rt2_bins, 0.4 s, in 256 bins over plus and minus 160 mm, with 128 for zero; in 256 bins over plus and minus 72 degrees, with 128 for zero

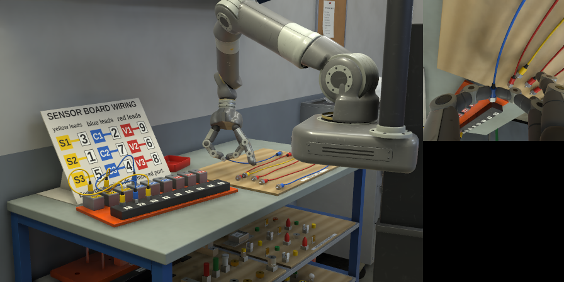R 513 -316 73, -8 30 -95, -98 -21 2, 6, tips 0 -16 158, 30 96 176, 0 13 159, -30 95 176. Base. Camera -159 1385 506, 38 -90 -20, -92 -39 1

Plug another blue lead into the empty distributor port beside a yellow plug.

0 103 129 166 142 130 192 255 128 131 126 128 128 128 128 123 124 128 128 128 128 128 128
